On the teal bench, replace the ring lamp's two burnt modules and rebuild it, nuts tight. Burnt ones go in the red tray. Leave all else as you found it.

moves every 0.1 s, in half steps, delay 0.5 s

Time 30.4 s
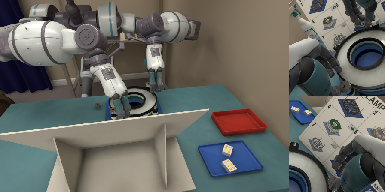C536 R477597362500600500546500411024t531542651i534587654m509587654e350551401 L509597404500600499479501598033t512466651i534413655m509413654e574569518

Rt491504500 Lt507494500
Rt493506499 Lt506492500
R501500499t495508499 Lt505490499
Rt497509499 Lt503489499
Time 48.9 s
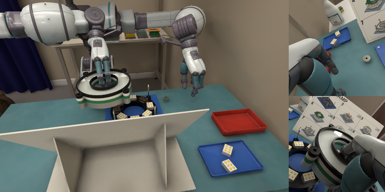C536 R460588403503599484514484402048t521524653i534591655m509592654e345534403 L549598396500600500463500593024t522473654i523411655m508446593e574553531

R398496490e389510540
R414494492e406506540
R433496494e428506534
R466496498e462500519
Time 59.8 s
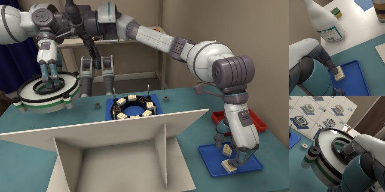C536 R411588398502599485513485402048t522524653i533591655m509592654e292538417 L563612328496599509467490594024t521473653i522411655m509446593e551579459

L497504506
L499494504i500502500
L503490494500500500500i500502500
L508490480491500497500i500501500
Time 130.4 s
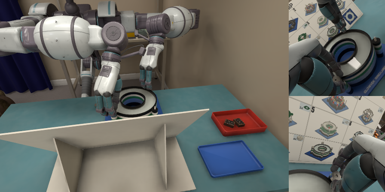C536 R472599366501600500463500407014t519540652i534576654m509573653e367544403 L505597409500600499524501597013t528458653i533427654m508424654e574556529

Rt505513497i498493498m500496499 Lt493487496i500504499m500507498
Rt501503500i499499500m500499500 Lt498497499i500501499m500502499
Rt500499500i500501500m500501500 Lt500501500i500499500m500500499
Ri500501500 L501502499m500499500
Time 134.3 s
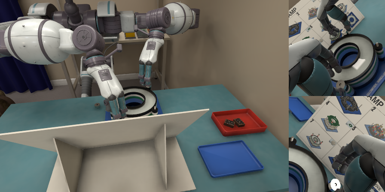C536 R475598362499600499546500411042t506524652i534587655m509587654e349546401 L505591408500600499524501597037t522471653i534413654m509413654e574555528

hold
R497500500500486500500i500499500
R497500500500472500500t500503500i500496500m500496500
R499500499500480500500t500507500i500493500m500493500
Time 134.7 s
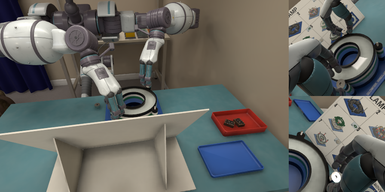C536 R472599365499600499557500418036t524530653i534587655m509587654e342547401 L505591408500600499524501597037t522471653i534413654m509413654e574555529

Rt500510500i500490500m500490500
Rt500501500i500499500m501500500
Rt500504499i500498499m500499499
Rt501512496i499497498m500497498
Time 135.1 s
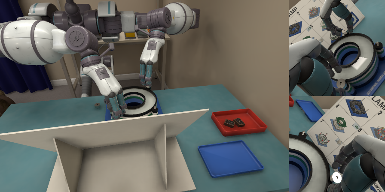C536 R472599365499600499561500421037t522529653i534587655m509587654e342548401 L505592408500600499524501597037t522471653i534413654m509413654e574555528

R500500500500506500500t502520494i499491497m499491497e504512499
R500500500500538500500t502520494e521508498
R503500500500572500500i499492498m500494498
R504500499500592500500t503518495i498491498
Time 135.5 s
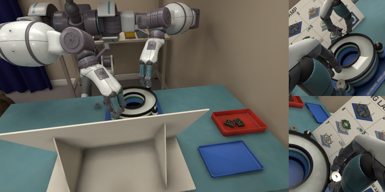C536 R472599365499600499568500426023t521535653i534578655m509579654e340549401 L505592408500600499524501597037t522471653i534413654m509413654e574555528

R504500499497594500500t505519495
R503498497496562501500i498492498m500496499
R501498496497524503500t509519495m499495499
R500500497m499494498
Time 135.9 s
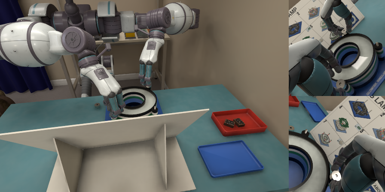C536 R472599365499600500559500419016t521539652i534577653m508574652e342550401 L505591408500600499524501597037t522471653i534413654m509413654e574556528

hold
R500500500500500500500t511519494
hold
hold
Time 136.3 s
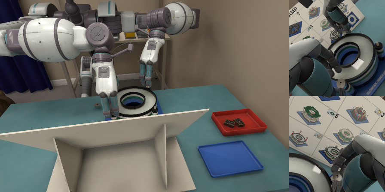C536 R472599365500600499504499400015t516539652i533575653m509574652e355546401 L506592408500600499524501597037t522471653i534413654m509413654e574555528

R500500497
R500500500500500500500
hold
Rt510518495i498491497
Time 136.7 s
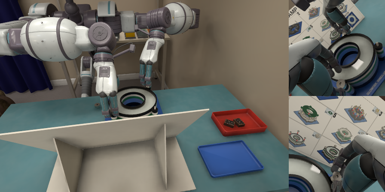C536 R472599366499600499503499400015t517540652i533575654m508574653e356546402 L505591408500600499524501597037t522471653i534413654m509413654e574555528

hold
hold
Rt505509498i499495499m500497499
Rt499500500i500499500m500499500
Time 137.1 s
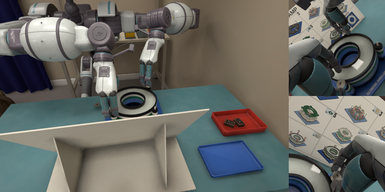C536 R472599366499600499503499400015t518540652i534576654m508574653e356546401 L505591408500600499524501597037t522471653i534413654m509413654e574555528

Ri500501500m500501500
Rt500500499
Rt501500500i500501500m500501500
Rt501499500i500501500m500501500
Rt501495500i500505500m500506500
Rt502491500i500510500m500511501
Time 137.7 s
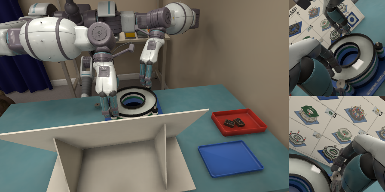C536 R472599366499600499503499400017t518538652i534576654m508575653e356546401 L505591408500600499524501597037t522471653i534413654m509413654e574555528

Rt503492500m501510501
Rt502496501i500505500m501505501
hold
Ri500499500
R500486500500502500500t501498500i500501500m500502500 L507502490500496500500t499502500i500498500m500499500
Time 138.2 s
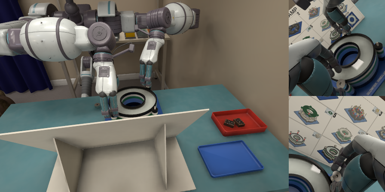C536 R472599366499600499503499400024t519535652i534580654m508579653e356546401 L505592408500600499524501597037t522471653i534413654m509413654e574555528

R497460500 L522508471500486500500
R482454519 L533512454500478500500
R460474550 L541514443500472500500t500501500m500499500
R445494572 L543516438500470500500
R439502577 L546516438501468499500
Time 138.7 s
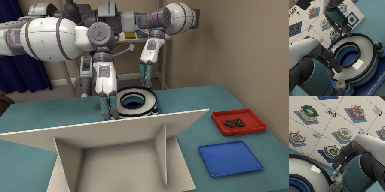C536 R472599366499600499503499400037t521529653i534587654m509586654e356546402 L505592408500600499524501597037t522471653i534413654m509413654e574555528

R440506579503498500500 L546516438500468497500
R440508579 L546516438499468499500
R440516576 L547516437499468499500
R445526572503498503500 L547516437499468499500
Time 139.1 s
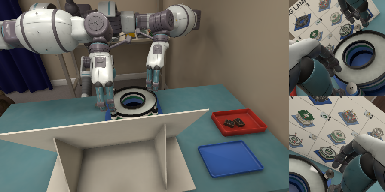C536 R468592371499600499502499400041t522527653i534588654m509588654e352542402 L512594399499600500509500600041t521472653i534411654m509412654e574556523

R458540554 L541518443499472496500e494500455
R478554529 L535518453499478496500e494498463
R493546510 L523510467499484499500e495506476
R500522503 Le498504490
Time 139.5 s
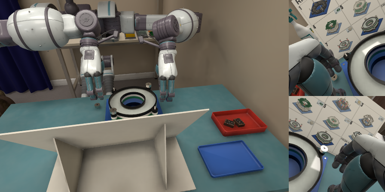C536 R455592388500600499503499400041t522527653i534588654m509588654e339542402 L522597386499600500485500599041t521473653i534411654m509411654e573558513

L504502499
hold
hold
R499532499501500499500 L500532500
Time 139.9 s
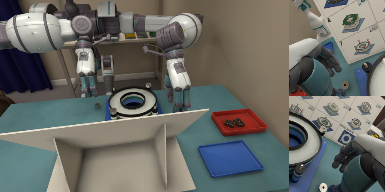C536 R446600399500600499504499400041t522527653i534588654m509588654e332546402 L531601374499600500466500594041t521473653i534411654m509411654e572559503

R499562499 L500562500500500497500
R499568499 L500568500
R500554500 L500554500
R500538503 L500538503
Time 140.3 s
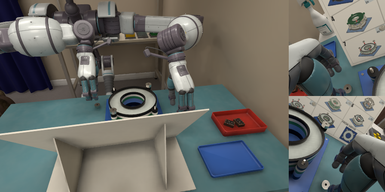C536 R446603400499600500504500400041t522527653i534588654m509588654e332547402 L532601372499600500462500593041t521473653i534411654m509411654e572559501

R500524503t500502500i500499500m500499500 L500524503t500498500m500501500
R500512500t500505500i500496500m500496500 L500514500t500495500i500504500m500505500
R500506500
Rt500504500i500496500m500496500 L500502500t500496500m500505500
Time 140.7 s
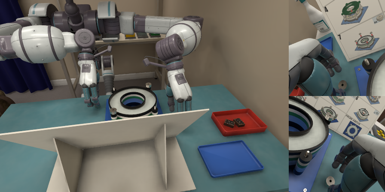C536 R445613399500600501504501400041t522527653i534588654m509588654e331553402 L532611372501600500462500593041t521473653i534411654m509411654e572561502

Rt500504500i500496500m500496500 Lt500497500i500503500m500505500
Ri500496500m500496500 Lt500497500i500503500m500505500
Rt500503500i500496500m500496500 Lt500497500i500503500m500505500
Rt500503500i500496500m500496500 Lt500496500i500503500m500505500
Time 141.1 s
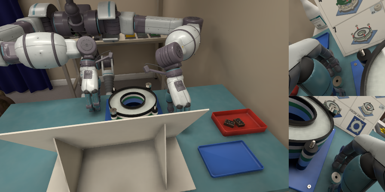C536 R446619400500600500504500400038t522529653i534587654m509587654e332557402 L532617372501600500462501593038t521471653i534412654m509413654e572563502

Rt500504500i500496500m500496500 Lt500496500i500503500m500505500
Ri500496500m500496500 Lt500496500i500503500m500505500
Rt499504500i500496500m500496500 Lt500501500i500503500m500499500
Rt499499500i500501500m500496500 Li500503501m500499500
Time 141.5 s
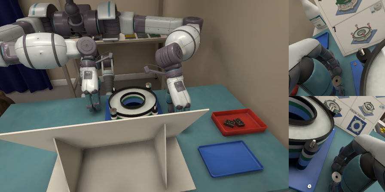C536 R446619400500600500504500400029t522533653i534582654m509583654e332557402 L532618372501600499462501593029t522467653i534416654m509418654e572563502

Rt500502500i499499500m500499500 Li500503501
Rt501508498i499497499m500498499 Li500504500
Rt501512497i499495499m500497498 Li500506500
Rt501509498i500496499 Li500506500
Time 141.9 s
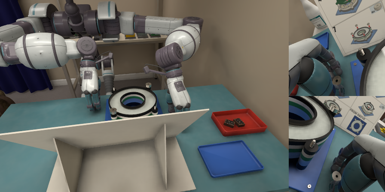C536 R446619400500600500504500400020t522537653i534577654m509577654e332557402 L532618372501600499462501593021t522463653i534420654m509424655e572563502

Rt501509497 Lt500496499i500502499m500502499
Rt501508498i499495499 Lt500492498i499502498m500504498
Lt501490498i499502498
Lt501491498i499504499m500504499
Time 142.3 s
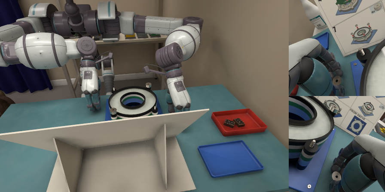C536 R446619400500600500504500400018t521537653i533577655m509576655e332557402 L532618372501600499462501593021t522465653i534424655m509423655e572563502

L501502499t501491498i499505499
Lm499504499
Lt501491498
Rt501509497i499495498m499496498
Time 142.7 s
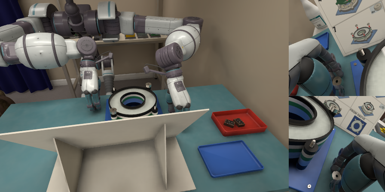C536 R446619400500600500504500400017t522539653i534577655m509576654e332557402 L532618372501600499462501593019t521465653i534427655m509424654e572563502

hold
R500484500500498500500t501511497i499494498m500494498 L500486500500504500500
R501454499500496500500 L500458500500510500500
R504424501500492500500i499493498 L493430499499518501500
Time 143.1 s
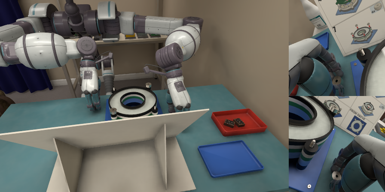C536 R446619400500600500504500400017t522539653i534576655m509576654e332557402 L532618372501600499462501593017t521463653i534426655m509425654e572563502

R511406505500488500500t501512497 L482412499499526501500
R528404508500488500500 L465414496500530500500
R551416510500488500500 L443426492501532501500t501490498m500504498e495484476
R571444513500488500500 L428448488501532501500t501489497i499506498m500505498e492488465
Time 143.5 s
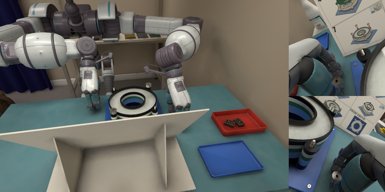C536 R446619400500600500504500400017t522539652i533576654m508576654e331556402 L532618372501600500463501593017t521463653i534426655m509425654e572563502

R584476514500488500500 L425464489501530501500t502488497i499507498e491492463
R572498514500490500500t502513497m499494498 L436484491501524501500t501489497i499506498
R544506509500494500500t502514497i499493498 L462496494500514500500t501488497i499507498
R517510505 L482506499500506500500t501487497m500506498
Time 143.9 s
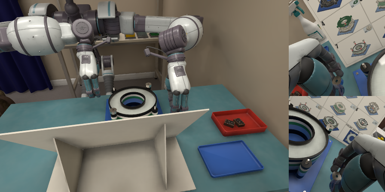C536 R449599400500600500512500401016t522539653i533576654m509575654e332546402 L528600372500600499480501598017t521463653i534426655m509425654e572560502

R503506500 Lt501492498i499505498m500504499
R500502500
R500500500
Lt501491498
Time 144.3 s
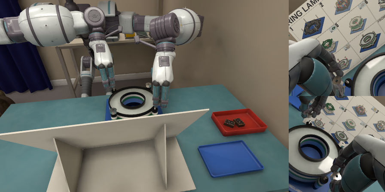C536 R464592403499600500520500402016t522539653i533576654m509575654e347540402 L513591370500600499502501600017t521462653i534426655m509425654e570558495

hold
hold
R499502501 L500504500500500503500
R499506501 L501508501
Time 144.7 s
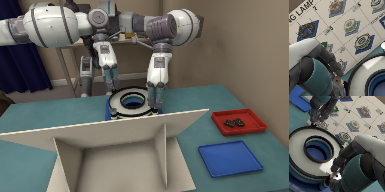C536 R467593404499600500521500402016t522539653i534576655m509575654e349541402 L510592369500600499505501600017t521463653i534426655m509425654e570558494

R500508500 L501510501
R500510500 L500508500
L500506500
hold
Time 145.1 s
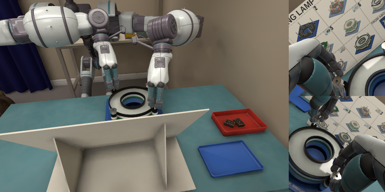C536 R467593404500600500521500402016t522539653i534576655m509575654e349541402 L511592369500600499505501600017t521463653i534426654m509425654e570558494

hold
hold
R500504500 L500504500
R500508500 L500506500
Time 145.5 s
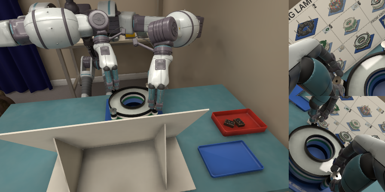C536 R467595404500600500521500402016t522539653i534576655m509575654e349542402 L511594370499600499505501600017t521463653i534426654m509425654e570559494

R500508500 L500508500
R500506500t501510497i499494498m500495498 L500506500t501493498i499504499m500503498
R500504500t500503499i500498499m500498499 L500506500t500498500i500501500m500501500
R500502500t500499500i500501500m500501500 Lt500501500i500500499m500499500
R500502500 Li500499500
